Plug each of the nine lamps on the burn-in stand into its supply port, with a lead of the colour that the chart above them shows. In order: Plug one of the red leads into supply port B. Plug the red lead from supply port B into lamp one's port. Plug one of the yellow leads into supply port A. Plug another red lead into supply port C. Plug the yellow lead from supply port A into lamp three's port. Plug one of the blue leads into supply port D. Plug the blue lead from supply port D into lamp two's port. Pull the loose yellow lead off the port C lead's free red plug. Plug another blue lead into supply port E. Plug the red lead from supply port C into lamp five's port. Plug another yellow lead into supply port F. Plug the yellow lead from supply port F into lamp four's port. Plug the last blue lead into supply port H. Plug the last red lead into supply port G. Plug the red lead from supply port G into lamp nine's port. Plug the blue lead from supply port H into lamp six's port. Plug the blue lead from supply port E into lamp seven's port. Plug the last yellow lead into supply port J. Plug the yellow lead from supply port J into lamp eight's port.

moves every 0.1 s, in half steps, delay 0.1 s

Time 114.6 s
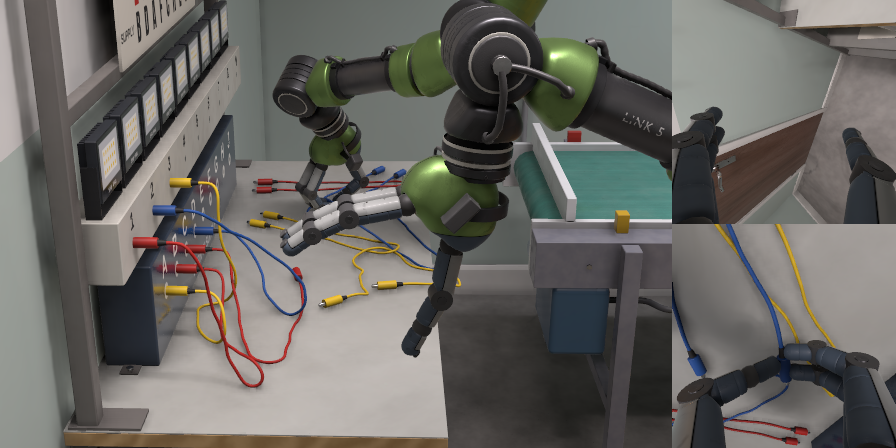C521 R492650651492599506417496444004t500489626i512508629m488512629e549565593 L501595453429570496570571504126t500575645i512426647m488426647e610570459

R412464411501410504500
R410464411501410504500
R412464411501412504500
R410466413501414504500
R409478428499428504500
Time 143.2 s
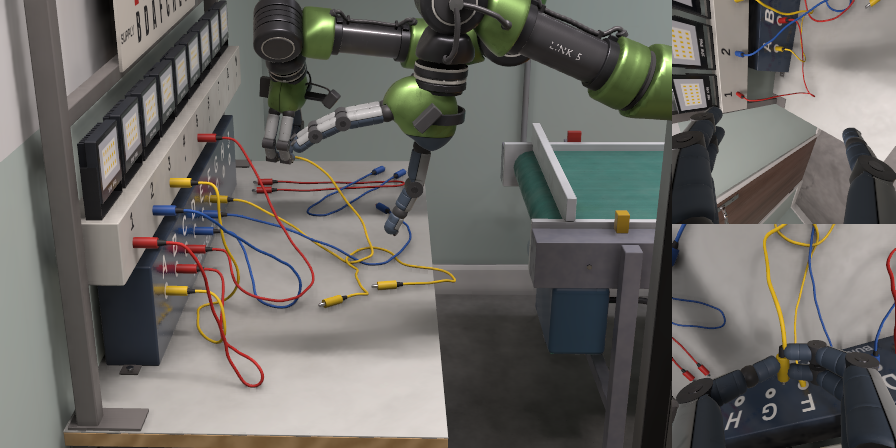C521 R475624637491600499475497403004t500488626i512508630m488510630e560572635 L500595526429570497570571503126t500575645i512426647m488426647e610570530

R454454352498470500500
R452456356498472500500
R445458370498474500500
R436464390498478500500
R434476429498486500500
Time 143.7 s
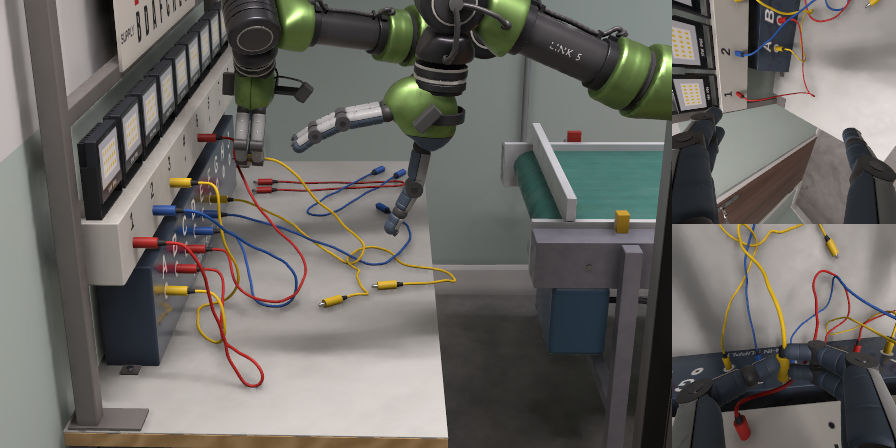C521 R464615606493600497497496400004t500488626i512508630m488510630e547566623 L500595526429570497570571503126t500575645i512426647m488426647e610570530

R439486467
R460494491
hold
R496498503
hold
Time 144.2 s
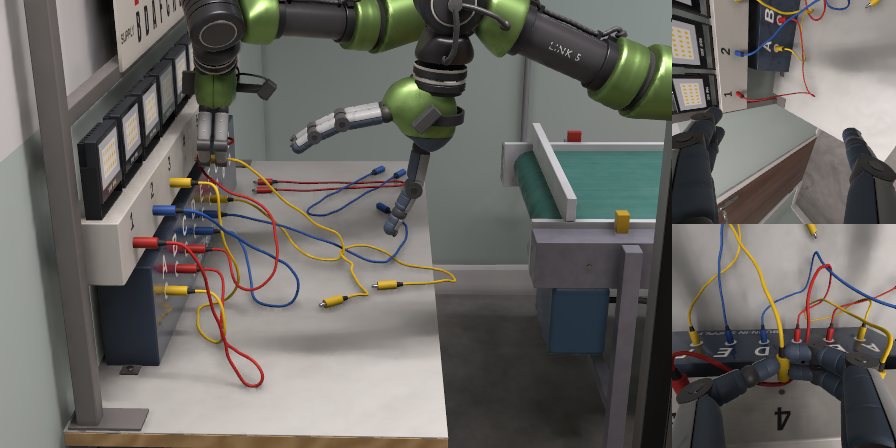C521 R453612596493600496503496400004t500488626i512508630m488510630e536559617 L500595526429570497570571503126t500575645i512426647m488426647e610570530

hold
hold
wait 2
R502500502
hold
hold
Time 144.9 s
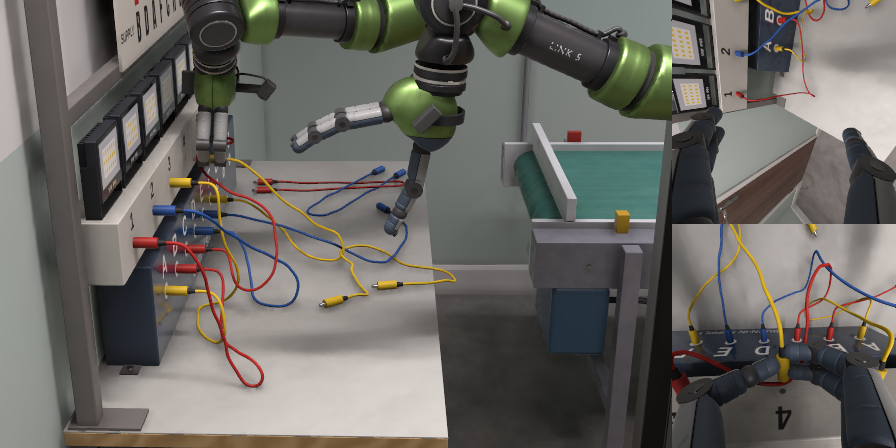C521 R452612596493600495503496400004t500488626i512508630m488510630e536559617 L500595526429570497570571503126t500575645i512426647m488426647e610570530

hold
hold
R494498503498502498500
R489496504498504498500
R483496505498504498500
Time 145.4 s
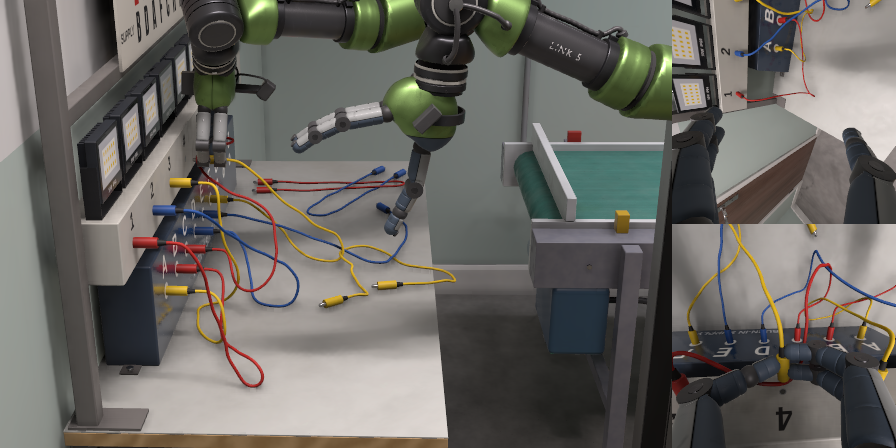C521 R452612596493600495502495400004t500488626i512508630m488510630e536559617 L500595526429570497570571503126t500575645i512426647m488426647e610570530

R482496503
R482496503
R484496501
R482496501
R480496502
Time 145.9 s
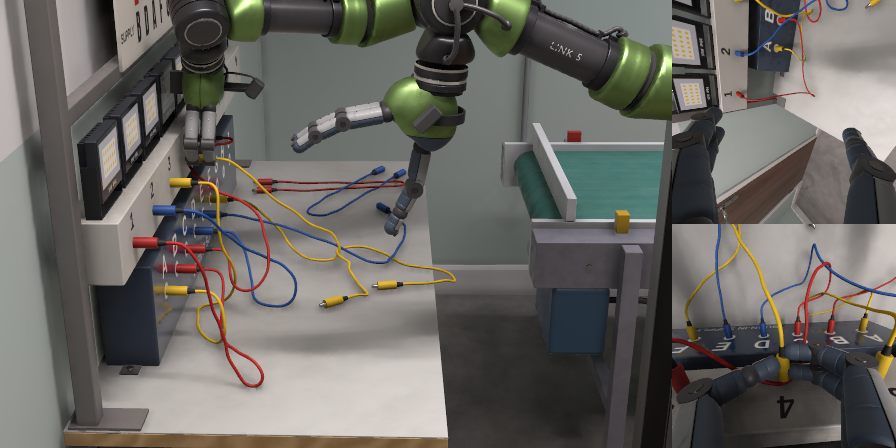C521 R449612597494600494501494400004t500488626i512508630m488510630e532556617 L500595526429570497570571503126t500575645i512426647m488426647e610570530

R482496503
R484496503
hold
hold
R488494502
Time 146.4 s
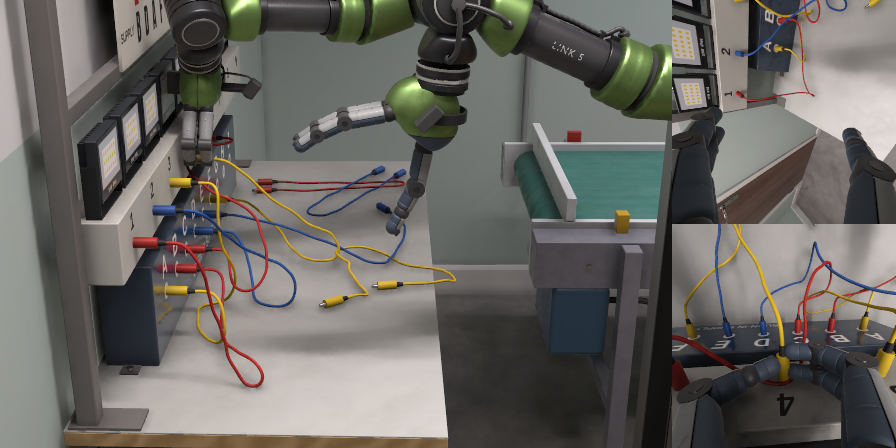C521 R448612597494600494501495400004t500488626i512509630m488510630e530555616 L501595526429570497570571503126t500575645i512426647m488426647e610570530

hold
R486494501
R484494501
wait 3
R496496501t500511494i500490494m500489494
R502496502t500503498i500498497m500497497
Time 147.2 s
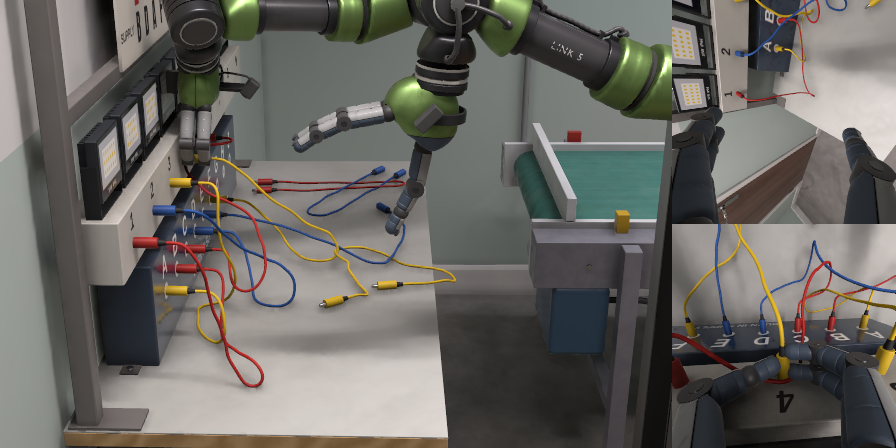C521 R447612597494600494501494400004t500488626i512509630m488510630e530554616 L501595526429570497570571503126t500575645i512426647m488426647e610570530

R502496502t500495502i500507500m500506500
Rt500492503i500511500m500509500
R502494500t500491503i500511501m500510500
R504492499t500492503i500506501m500509501
R512480500499496504500m500508501
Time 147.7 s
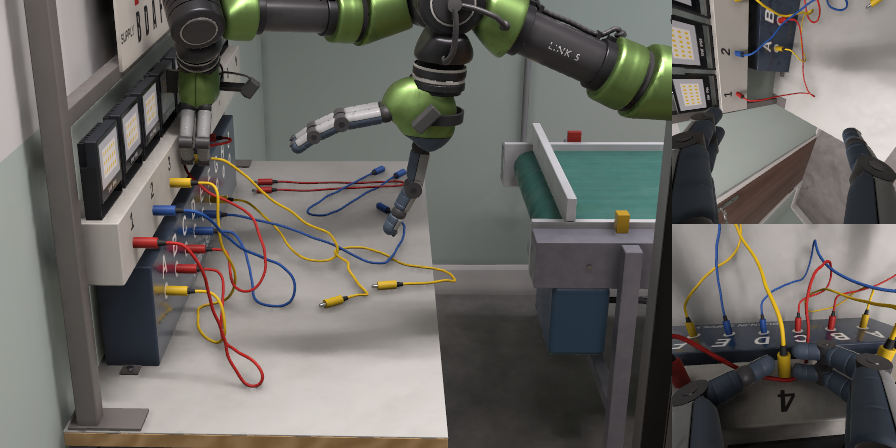C521 R447612597494600494501494400018t500481629i512518630m488516630e531555616 L500595526429570497570571503126t500575645i512426647m488426647e610570530

R523470504498494511500t500497501
R545466524497502517500t500501499m500500501
R568472548496512521500t500502499m500497500
R590486579492526524500
R601502603489538527500
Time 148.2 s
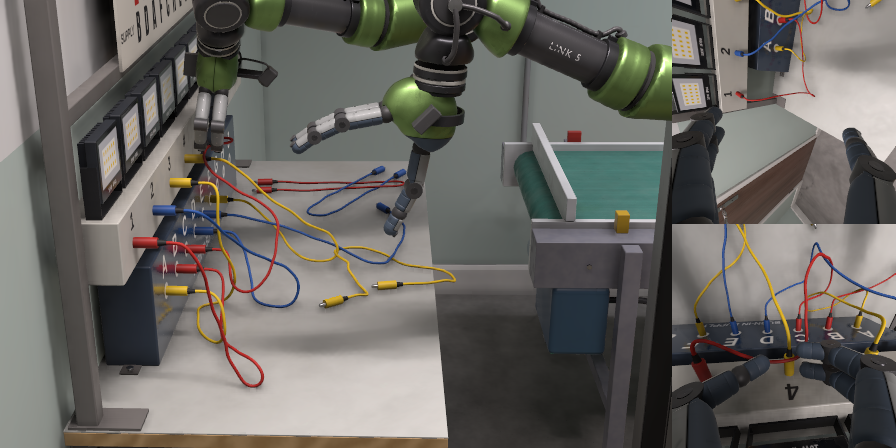C521 R453606600485599493501493400026t500478630i512520631m488522631e540562620 L500595526429570497570571503126t500575645i512426647m488426647e610570530

R598520622487546527500t500501500
R588536632486550525500
R577546636486554521500
R570552635487556517500
R568554634486560513500
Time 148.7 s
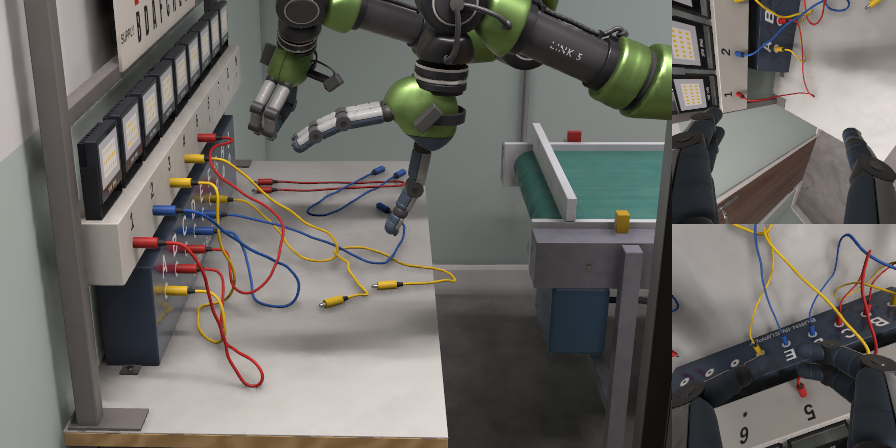C521 R472611626464593492471480406024t500479630i512520631m488520631e568574635 L500595526429570497570571503126t500575645i512426647m488426647e610570530

R568554634487564508500
R568554634487566505500
R566554634488568502500
R566554634487570498500
R564552632489572496500
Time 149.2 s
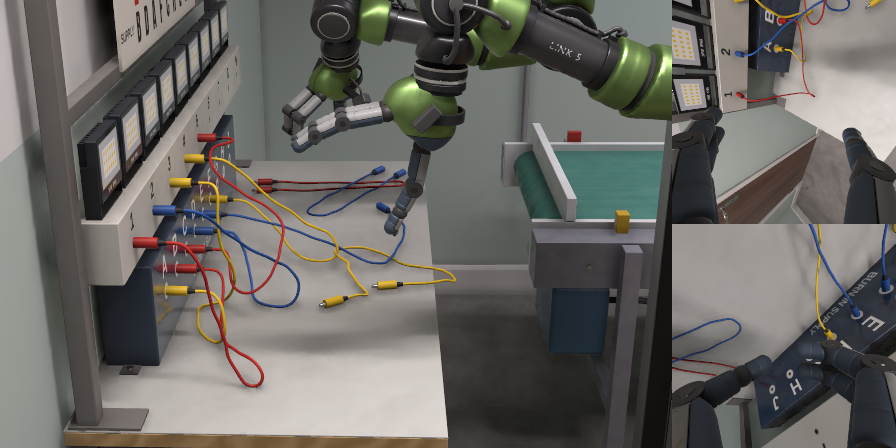C521 R485623655456590501433468432024t500479630i512520631m488520631e584576639 L500595526429570497570571503126t500575645i512426647m488426647e610570530

R564552632489572494500
R564552632488574492500
R564552634488574490500
R562552635488574488500
R562552635488574488500
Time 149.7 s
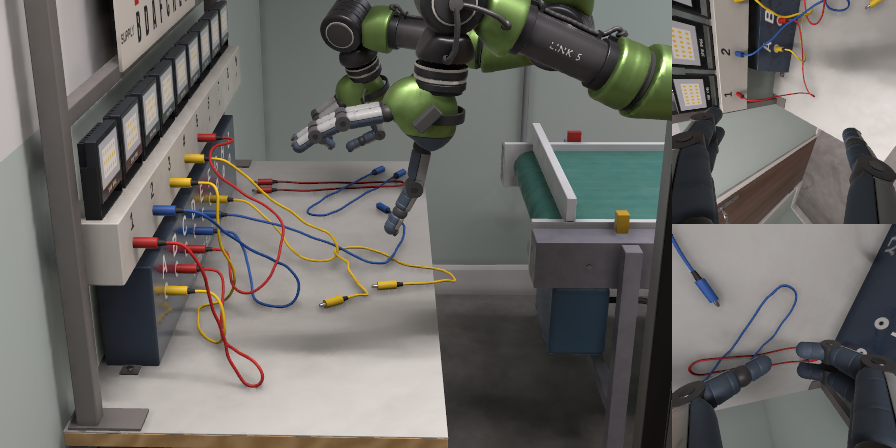C521 R499634685465592514407468480024t500479630i512520631m488520631e582576641 L500595526429570497570571503126t500575645i512426647m488426647e610570530

R562552633487574486500
R559550629487570486500
R556546622489566486500
R545536599489556484500
R535526575488544482500
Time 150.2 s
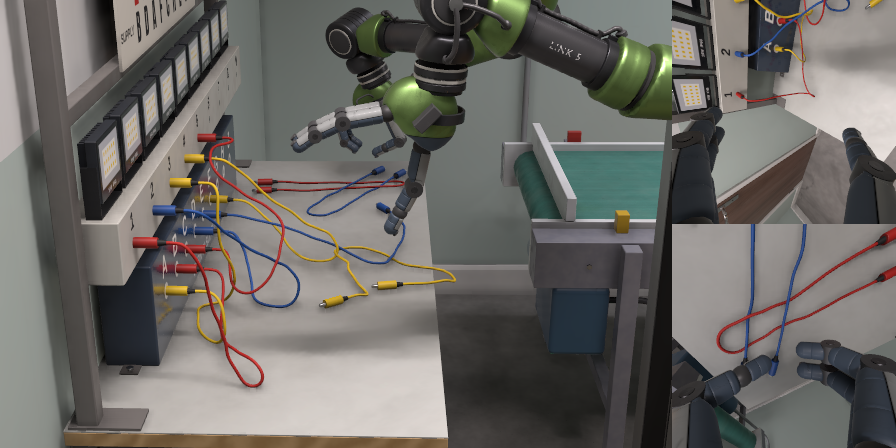C521 R510645711481596519408476530024t500479630i512520631m488520631e569573654 L500595526429570497570571503126t500575645i512426647m488426647e610570530

R520512543492526487500
hold
hold
hold
R502498498
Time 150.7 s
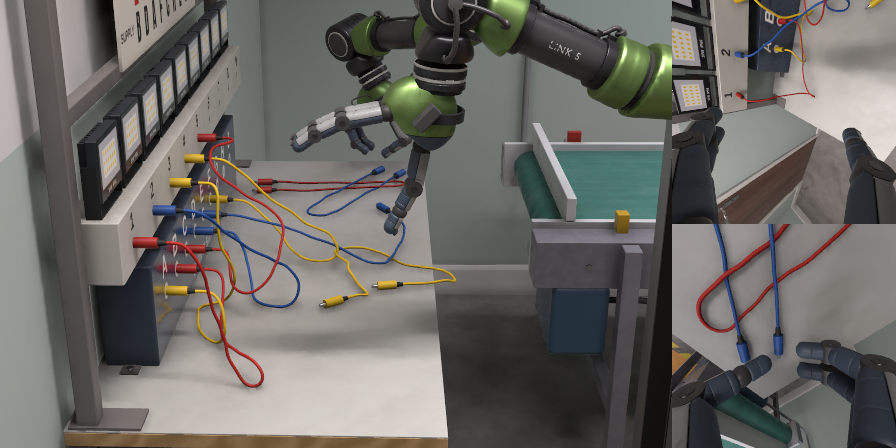C521 R516650724494599515416487553024t500479630i512520631m488520631e561569664 L500595527429570497570571502126t500575645i512426647m488426647e610570530

hold
hold
R500498498
hold
R501498496
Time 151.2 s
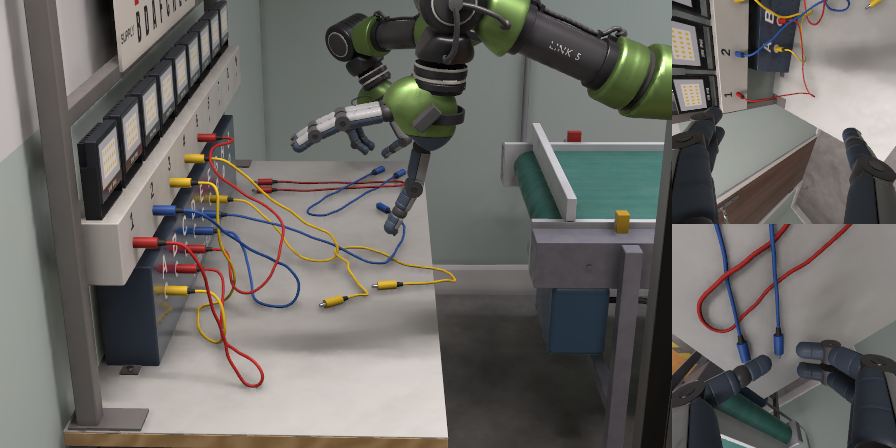C521 R516650724495599516416487553024t500479630i512520631m488520631e561569664 L500595527429570497570571503126t500575645i512426647m488426647e610570530

hold
hold
hold
R502510500498500498500
R504522499497500496500
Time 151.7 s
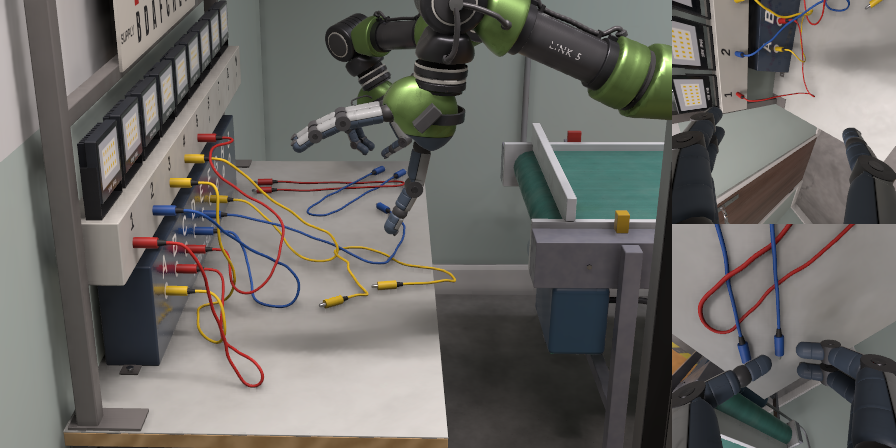C521 R516650724495599516416487553024t500479630i512520631m488520631e562569664 L500595527429570497570571503126t500575645i512426647m488426647e610570530

R504532499497500496500
R504534497497500496500
R504530497
R502526498
R504522497
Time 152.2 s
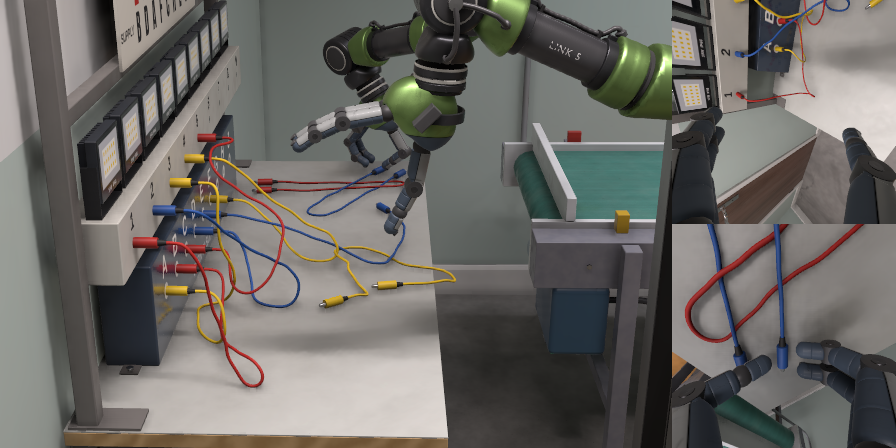C521 R516657724497599514416490553024t500479630i512520631m488520631e558568667 L500595527429570497570571503126t500575645i512426647m488426647e610570530

R502520500t500504500i500495500m500496500
R502516500t500505500m500495500
R500516500t500505500i500495500m500495500
R498516500t500504501i500495500m500495500
Rt500504501i500495500m500495500
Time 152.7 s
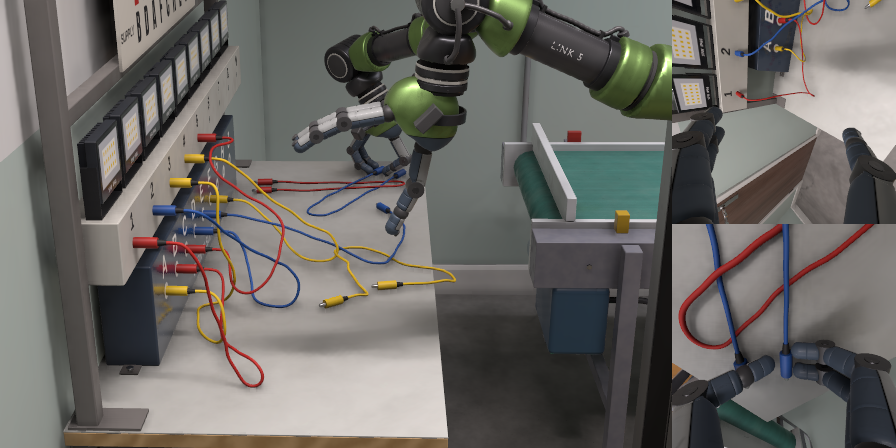C521 R517660723498599513416491553015t500483628i512515631m488515631e557566669 L501595526429570497570571503126t500575645i512426647m488426647e610570530

Ri500495500m500495500
Ri500494500m500495500
Rt500503502i500497500m500495500
Rt500498501i500499499m500500499
Rt500504498i500495497m500496497
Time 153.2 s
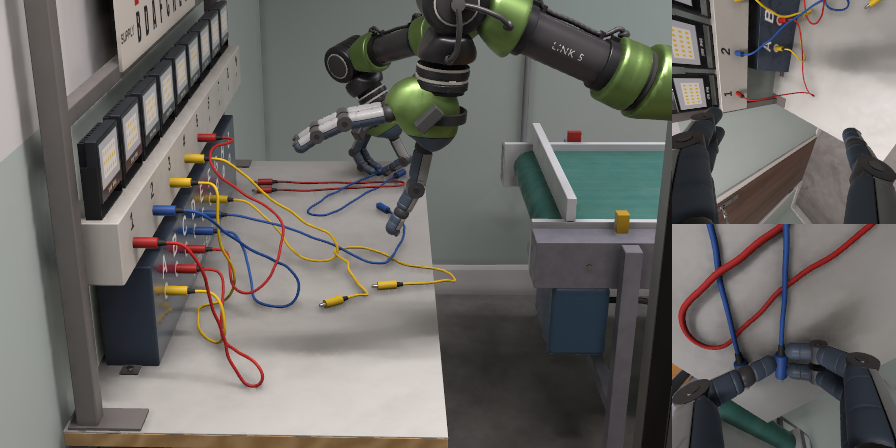C521 R517660723498599513416491553008t500484628i512510631m488509631e557566669 L501595526429570497570571503126t500575645i512426647m488426647e610570530

Rt500510494i500491494m500492494
Rt500515492i500488493m500489493
Rm500490494
hold
hold
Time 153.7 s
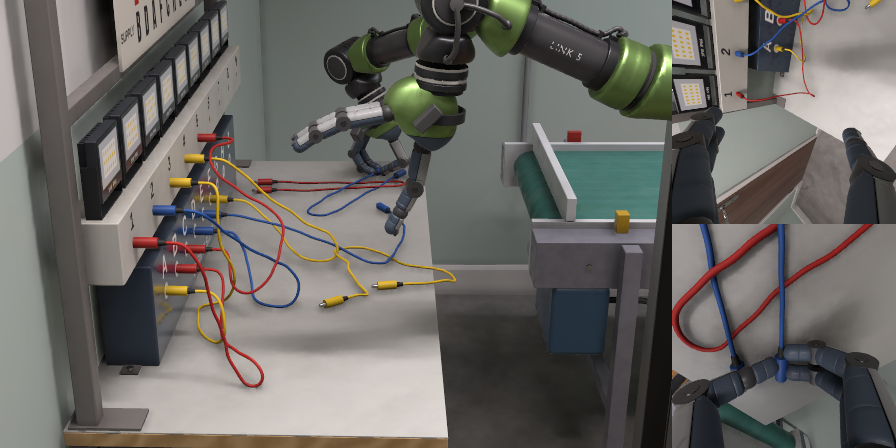C521 R517661724497599513416490553004t500487625i512508629m488508629e557566669 L500595526429570497570571503126t500575645i512426647m488426647e610570530

hold
R500500500
R500490500
R497480496
R492472491500494498500
R477466474500472498500
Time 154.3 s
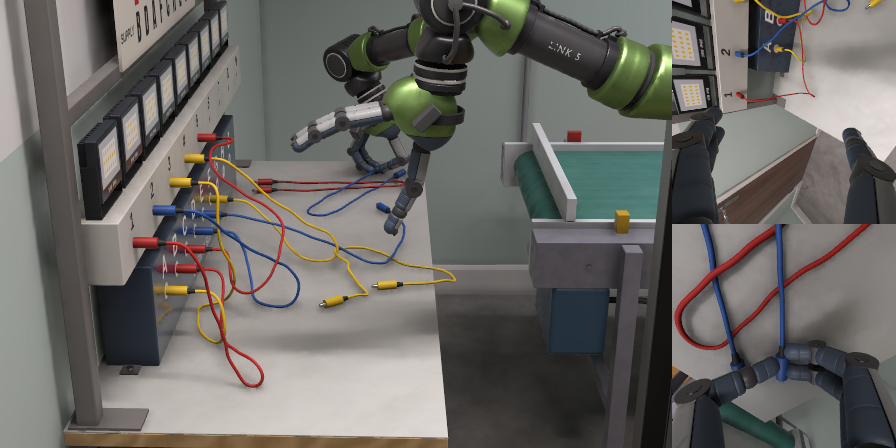C521 R516659723497599513416490553004t500487625i512508630m488508630e557567668 L500595527429570497570571502126t500575645i512426647m488426647e610570530

R459462455500448498500
R441466438502426500500
R430470430502414500500
R425474427502406498500
R425472427500404498500
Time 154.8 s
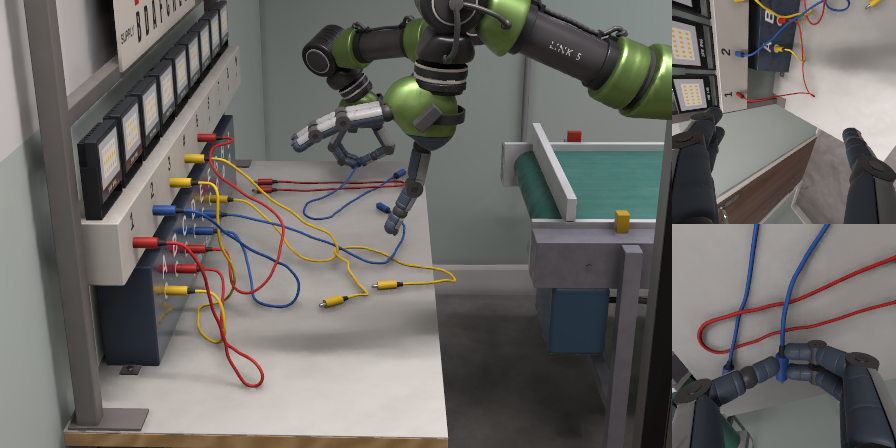C521 R505652713492599512401491510004t500488625i512509630m488508630e558570660 L500595526429570497570571503126t500575645i512426647m488426647e610570530

R425474427500404498500
R427474426502404500500
R425474427502404500500
R427474424502404500500
R423472425502404500500
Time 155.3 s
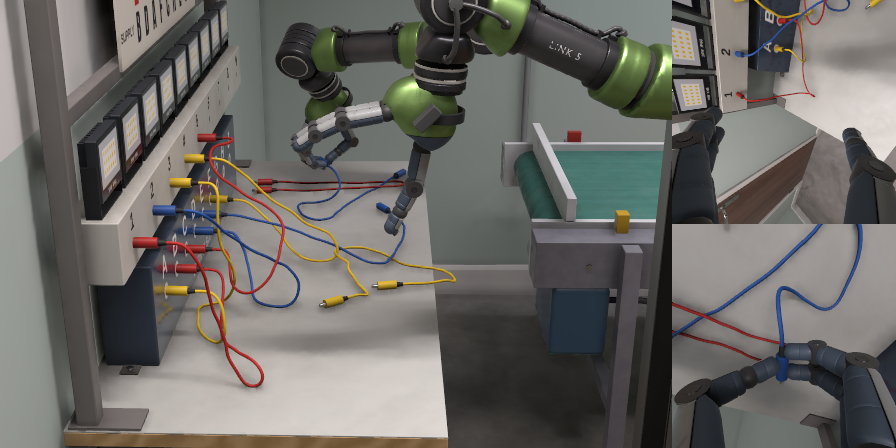C521 R488647696488599505419493441004t500488625i512508630m488508630e559571651 L500595526429570497570571503126t500575645i512426647m488426647e610570530

R423474427502404502500
R423474427502404502500
R423476429502408502500
R419482436502418502500
R415492449500432502500
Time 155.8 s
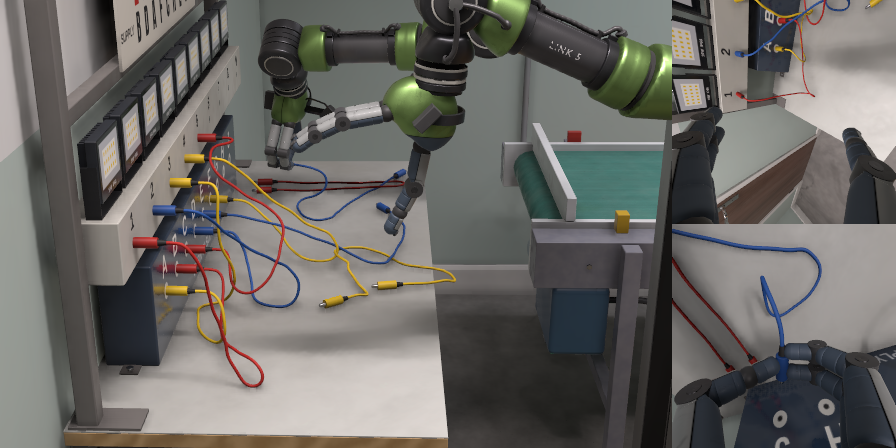C521 R471641680488599497478495403004t500488625i512509630m488508630e558572646 L500595526429570497570571503126t500575645i512426647m488426647e610570530

R423506470500456502500
R439514487
R463512497
R484504499498498502500
hold
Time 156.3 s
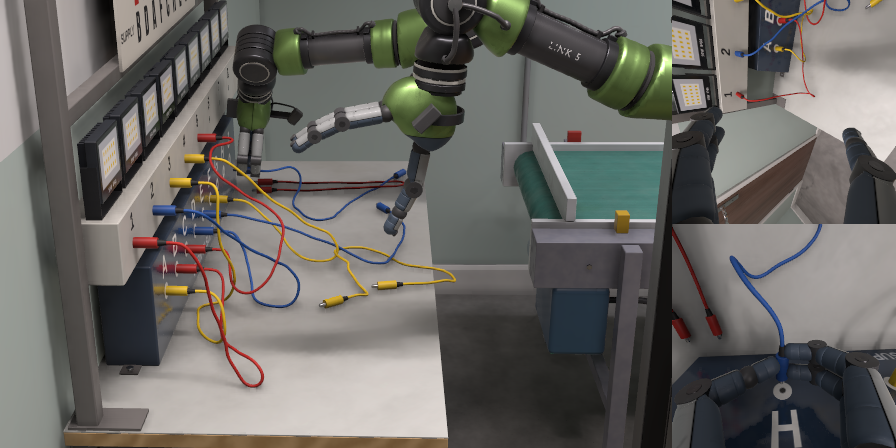C521 R458643675489599495503495400004t500488625i512509630m488508630e548568646 L500595526429570497570571503126t500575645i512426647m488426647e610570530

hold
hold
hold
R500500500
R496502501
R488504502502496500500
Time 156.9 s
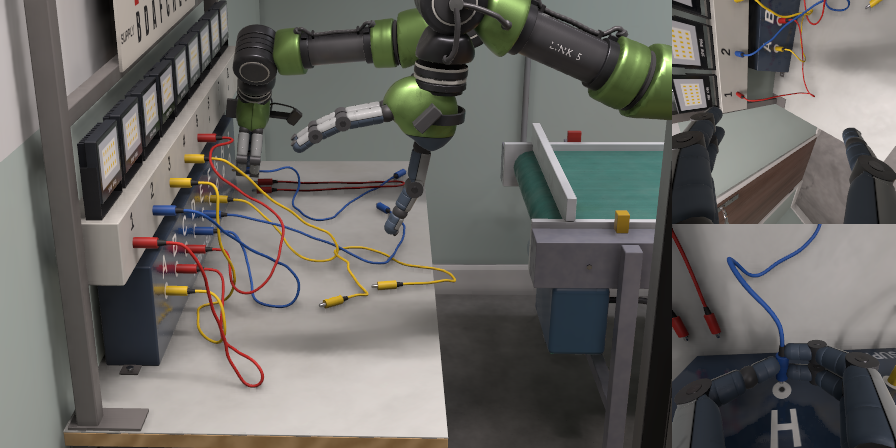C521 R457643675488599494504494400004t500488625i512509630m488508630e548568646 L500595526429570497570571503126t500575645i512426647m488426647e610570530

R482504503
R480500502
R482496501
R482494501
R482494501
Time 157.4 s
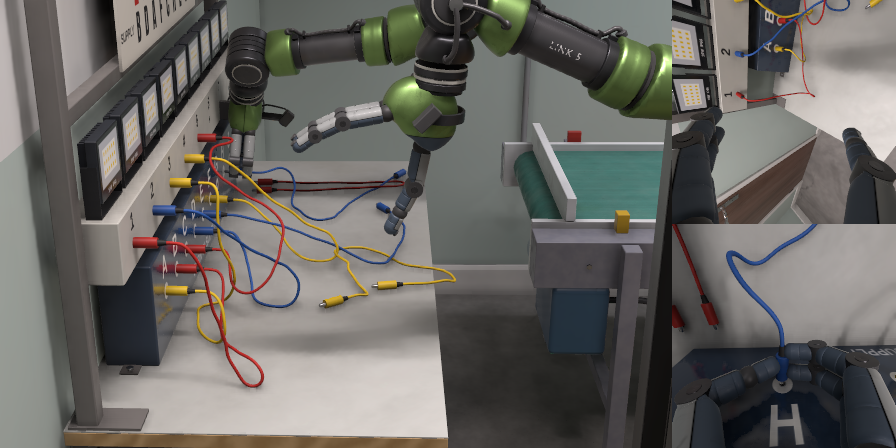C521 R454644675488599494505495400004t500488625i512509630m488508630e544566646 L500595526429570497570571503126t500575645i512426647m488426647e610570530

R480494502
R480496502i500488493m500488493
hold
hold
hold
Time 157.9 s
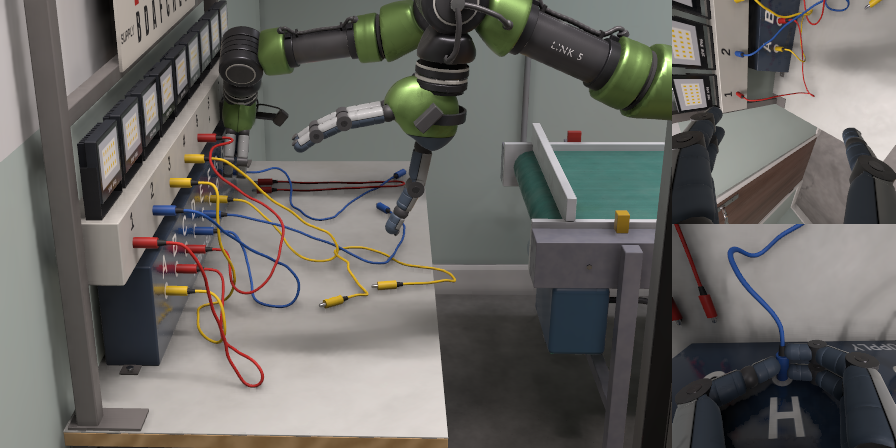C521 R451643675489599495505495400004t500488625i512509630m488509630e540564647 L501595526429570497570571503126t500575645i512426647m488426647e610570530

hold
R498496500t500510496i500490494m500490494
R502496500t500503499i500498497m500498497
R504496499t500495503i500507500m500507500
Rt500492503i500510500m500510500
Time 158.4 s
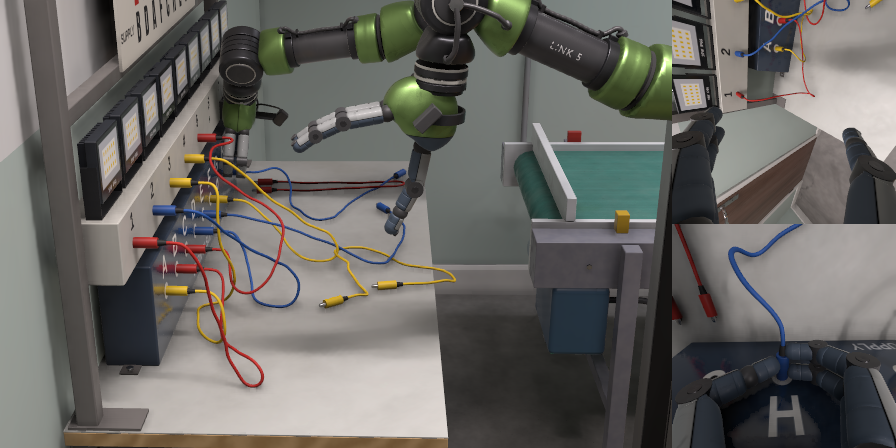C521 R451643675488599495506495400006t500487626i512510630m488510630e541565647 L500595526429570497570571503126t500575645i512426647m488426647e610570530

Rt500491504i500510501m500510501
R504494499m500506500
R510484500t500498501i500502500m500502500
R519474503
R530472517
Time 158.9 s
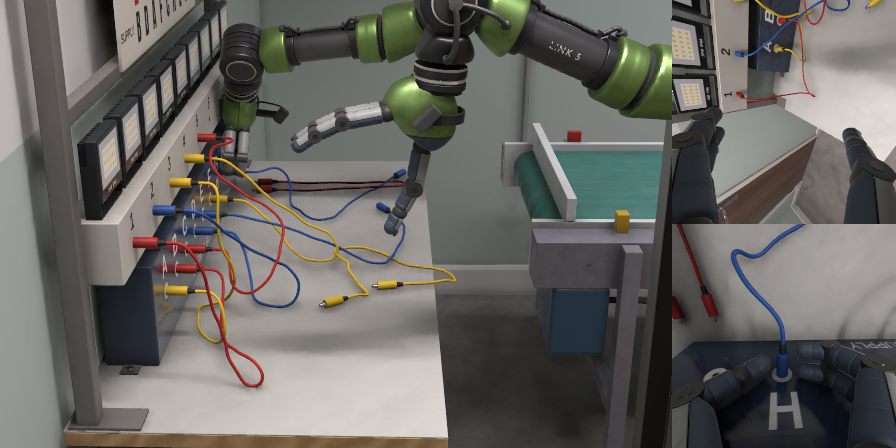C521 R452642675488599495505495400024t500479630i512520631m488520630e542565647 L500595526429570497570571503126t500575645i512426647m488426647e610570530

R537478536502500498500
R543494567
R546512591501502496500
R545532597501502496500
R537546589501502496500
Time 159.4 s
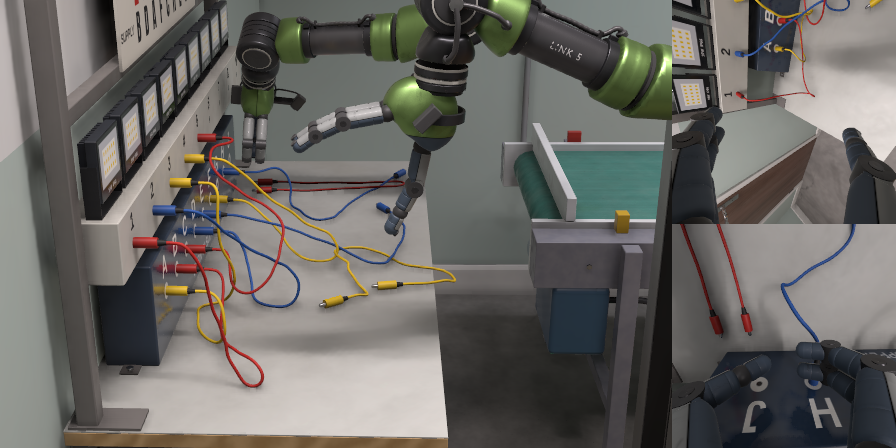C521 R460640687490599495505496400024t500479630i512520631m488520630e548568649 L500595526429570497570571503126t500575645i512426647m488426647e610570530

R524550565503500495500
R514546540
R506528519
hold
hold
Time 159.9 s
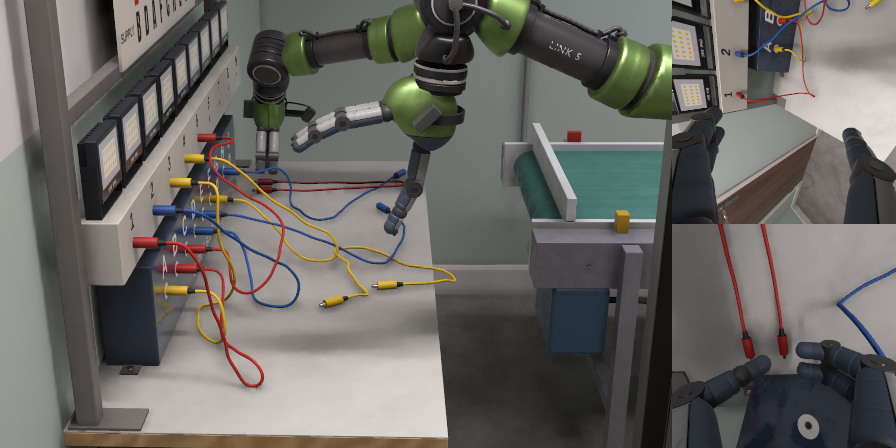C521 R464649699493600496505497400024t500479630i512520631m488520630e546566654 L500595526429570497570571503126t500575645i512426647m488426647e610570530

hold
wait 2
R502512498
R503526495504500499500
R503536493
R501536496506500501500
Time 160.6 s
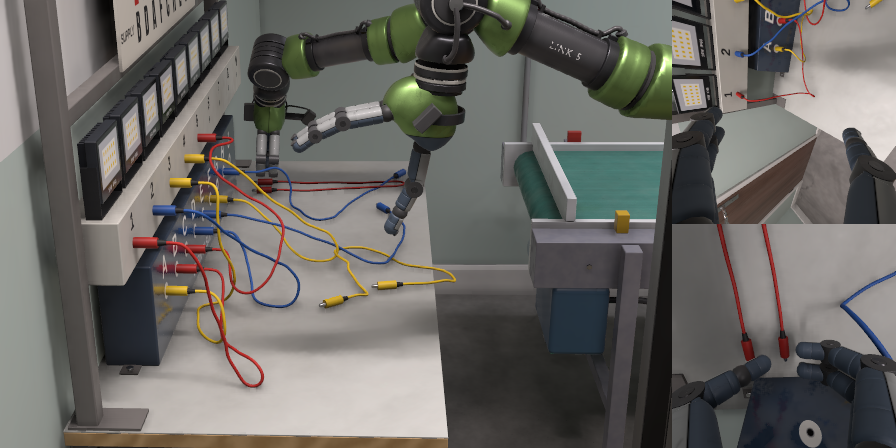C521 R464652699493600497504497400024t500479630i512520631m488520630e545566654 L500595526429570497570571503126t500575645i512426647m488426647e610570530

R501532496
R504526497
R502522498
R502518500t500505500i500496500m500496500
R502516500i500495500m500495500
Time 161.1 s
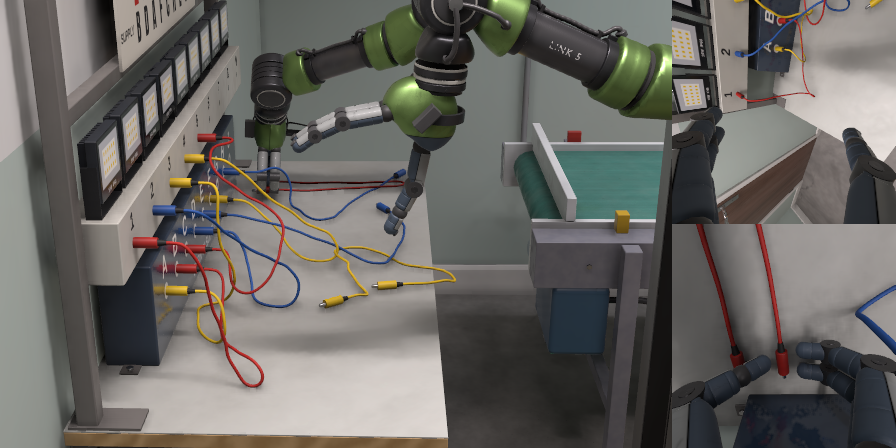C521 R464659698492600500505500400024t500479630i512520631m488520630e542564655 L500595526429570497570571503126t500575645i512426647m488426647e610570530

R502514500t500506500i500495500m500495500
Rt500505500i500495500m500495500
Rt500505500i500495500m500495500
Ri500495500m500495500
Rt500504501i500495500m500499500
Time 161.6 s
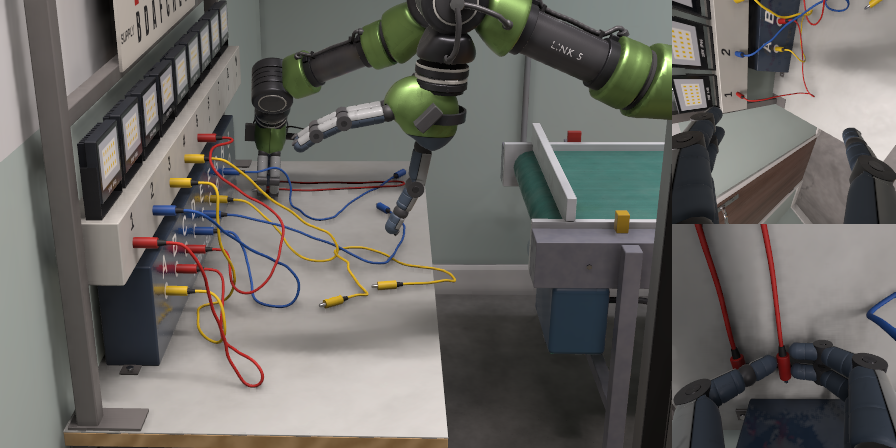C521 R464660699492600500504501400011t500485629i512513631m488513631e540563656 L501595526429570497570571503126t500575645i512426647m488426647e610570530

Rt500499501i500495500m500501500
R505510493t500502499i500498499m500497499
Rt500509495i500494496m500492496
Rt500515490i500491494m500488493
Rt500515490i500490494m500489493
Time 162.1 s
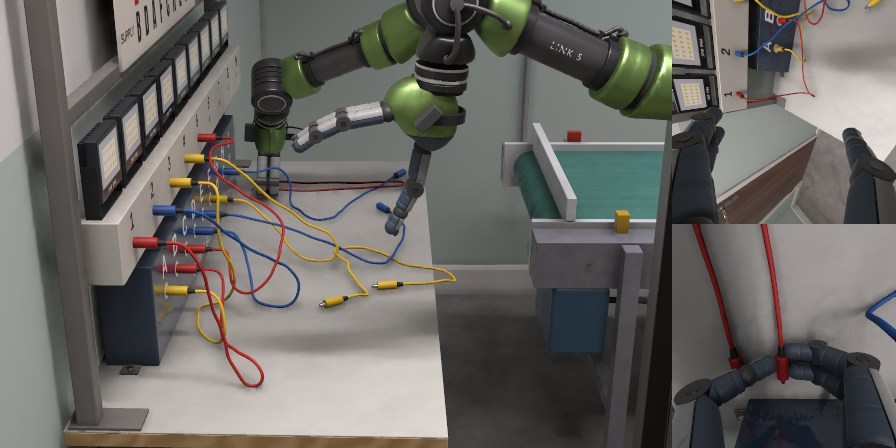C521 R464660699492600500504501400007t500486628i512509630m488510630e540563655 L500595526429570497570571503126t500575645i512426647m488426647e610570530

Rm500489493
Rt500513493m500489494
R506502497
R506490497
R509470494
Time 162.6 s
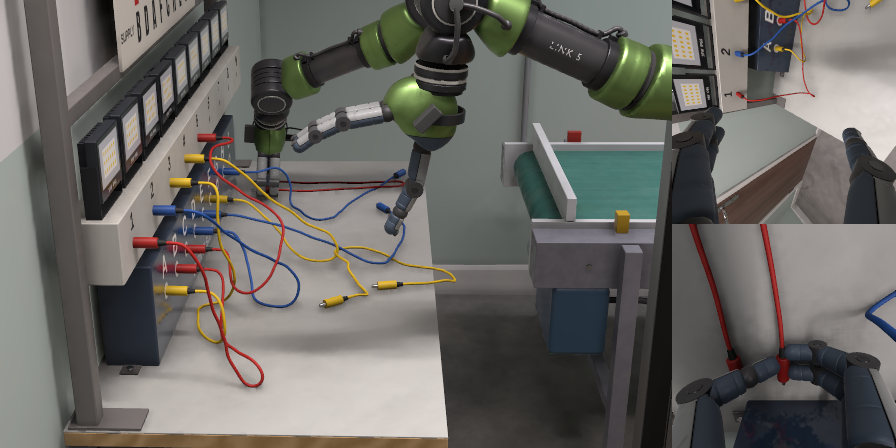C521 R464661698492600500505500400004t500488626i512508629m488510630e540563656 L500595526429570497570571503126t500575645i512426647m488426647e610570530

R516442489
R526420477498502502500
R531412449496502503500
R526416422494502503500
R510438392494500503500
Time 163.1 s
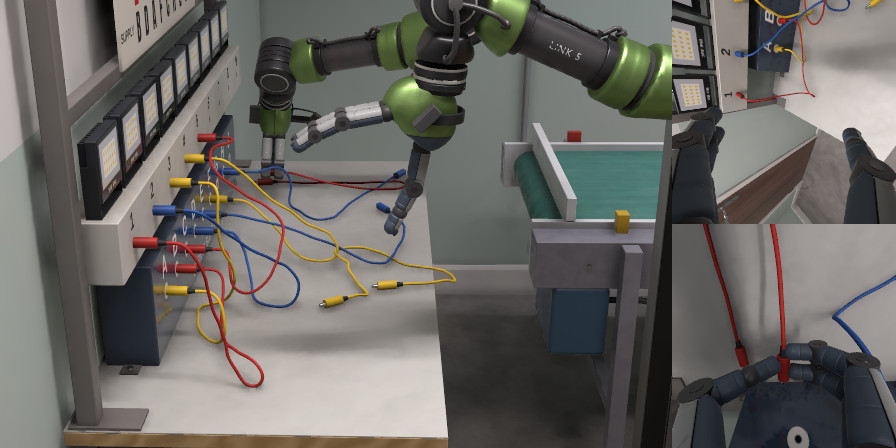C521 R467649695491600499504499400004t500488626i512509630m488510630e551569651 L500595526429570497570571503126t500575645i512426647m488426647e610570530

R493462375
R483482365496500503500
R475490366494502503500
R466500384
R453508413
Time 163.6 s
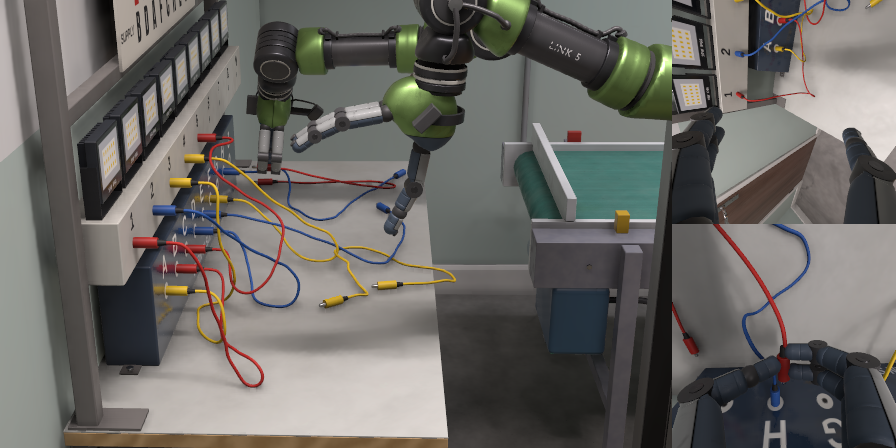C521 R466640669489599497503497400004t500488626i512509630m488510630e558572643 L500595526429570497570571503126t500575645i512426647m488426647e610570530

R448514451
R451516479
R468510494
hold
hold
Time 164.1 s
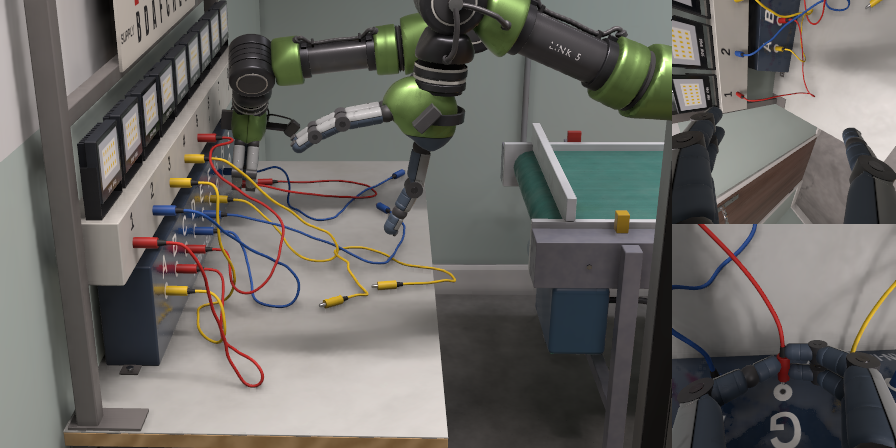C521 R456643657489599495503496400004t500488626i512509630m488510630e548568640 L500595526429570497570571503126t500575645i512426647m488426647e610570530

hold
hold
hold
R500500500
R496500501498500500500
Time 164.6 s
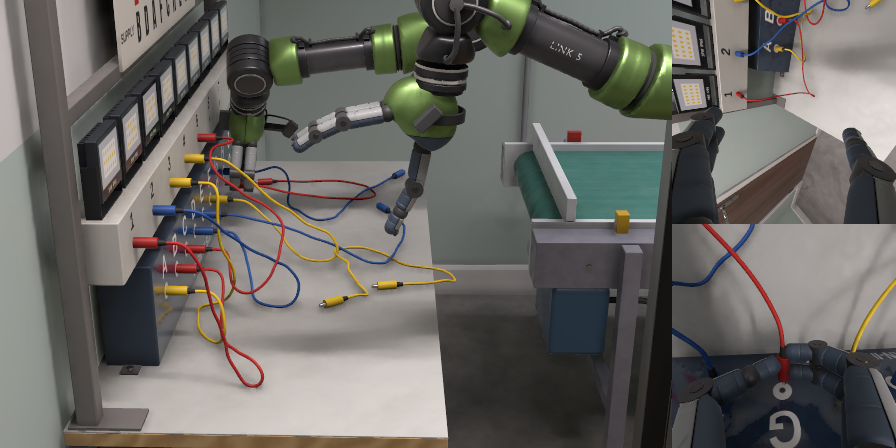C521 R456643657488599495503495400004t500488626i512509630m488510630e547568640 L500595526429570497570571503126t500575645i512426647m488426647e610570530

R491502504498502502500
R485502505
R482500503
R482496501
R482494501
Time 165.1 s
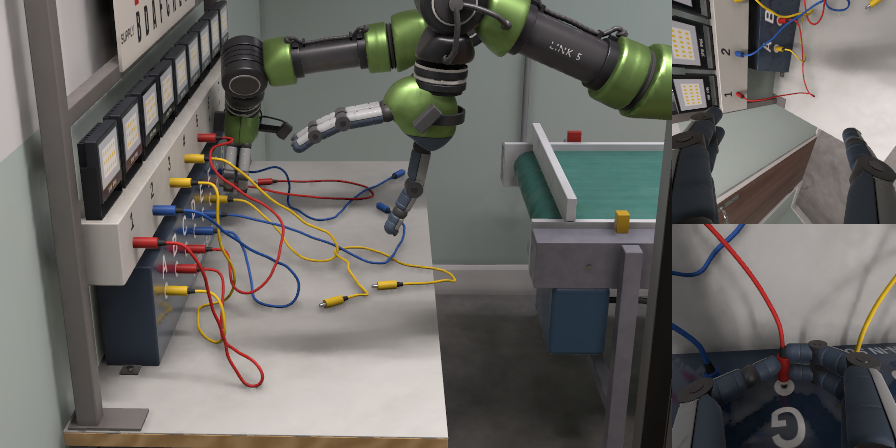C521 R454644658488599494502495400004t500488626i512509630m488510630e545567641 L500595526429570497570571503126t500575645i512426647m488426647e610570530

R482494501
R480494502
R480494502
hold
hold
